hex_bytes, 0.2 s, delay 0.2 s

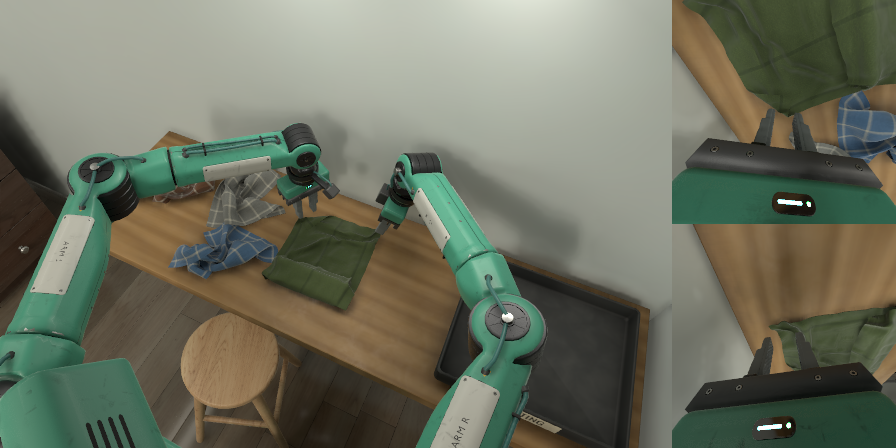R 115 861 644, -23 97 12, -37 2 -93, 34. L -69 864 685, 0 100 1, -83 1 -55, 27. Base. Camera 927, 0 80 60, 100 0 0

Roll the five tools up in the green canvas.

7D67FA8CB800800800B798077B18978018017EEC15800800800
